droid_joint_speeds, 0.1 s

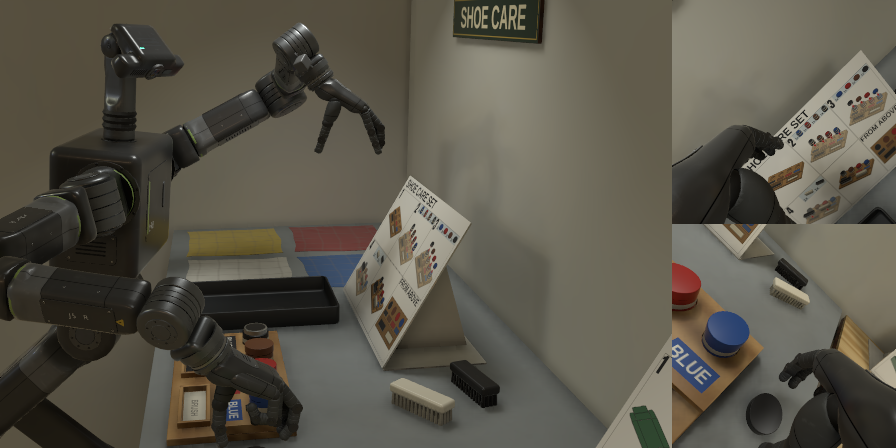R joints 107 106 -106 97 107 -54 -36, 355 -560 47, 0 0 -100, 94 34 0, 70, tips 15 4 124, 24 89 125, 7 89 125, -10 40 66, -22 39 60. L joints 122 18 -75 92 80 -101 72, 480 12 354, 0 0 -100, -100 0 0, 96, tips 15 12 123, 21 -106 124, 4 -106 125, -13 -107 122, -28 -104 102. Torso joints 233. Base. Camera 491 -1529 602, -2 97 -25, 100 2 0

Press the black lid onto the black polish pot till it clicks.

[-0.02, -0.01, -0.05, 0.00, 0.01, 0.07, -0.02, 0.26, 0.000, 0.000, 0.000, 0.000, 0.000, 0.000, 0.000, 0.000, 0.000, 0.000, 0.000, 0.000, 0.000, 0.000, 0.000, 0.00, 0.00, 0.00, 0.00, 0.00, 0.00, 0.00, 0.00, 0.000, 0.000, 0.000, 0.000, 0.000, 0.000, 0.000, 0.000, 0.000, 0.000, 0.000, 0.000, 0.000, 0.000, 0.000, 0.000, 0.000, 0.000, 0.00]
